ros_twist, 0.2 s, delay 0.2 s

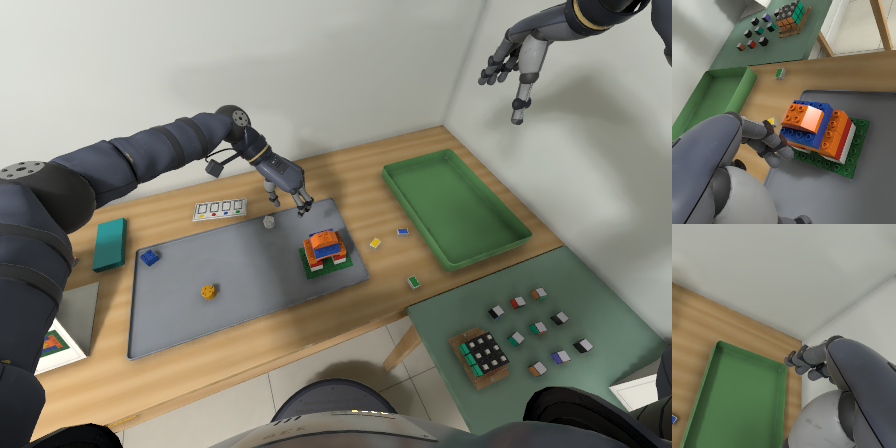R 532 -299 433, 0 0 -100, 100 0 0, 96, tips 15 -12 123, 21 106 124, 4 106 125, -13 107 122, -28 104 102. L 565 81 146, 0 -1 -100, 43 90 -1, 53, tips 15 -12 125, 24 -81 125, 6 -81 125, -10 -40 66, -21 -39 60. Camera 124 -5 665, 59 -4 -81, -7 -100 0

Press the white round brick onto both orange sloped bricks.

right_twist: {linear: {x: 0.000, y: 0.000, z: 0.000}, angular: {x: 0.00, y: 0.00, z: 0.00}}
right_gripper: {position: 0.096}
right_thumb: {thumb_x: 0.000, thumb_y: 0.000, thumb_z: 0.000}
right_index: {index_x: 0.000, index_y: 0.000, index_z: 0.000}
right_middle: {middle_x: 0.000, middle_y: 0.000, middle_z: 0.000}
right_ring: {ring_x: 0.000, ring_y: 0.000, ring_z: 0.000}
right_little: {little_x: 0.000, little_y: 0.000, little_z: 0.000}
left_twist: {linear: {x: 0.094, y: 0.134, z: -0.153}, angular: {x: 0.02, y: -0.02, z: 1.18}}
left_gripper: {position: 0.053}
left_thumb: {thumb_x: 0.000, thumb_y: 0.000, thumb_z: 0.000}
left_index: {index_x: 0.000, index_y: 0.000, index_z: 0.000}
left_middle: {middle_x: 0.000, middle_y: 0.000, middle_z: 0.000}
left_ring: {ring_x: 0.000, ring_y: 0.000, ring_z: 0.000}
left_little: {little_x: 0.000, little_y: 0.000, little_z: 0.000}
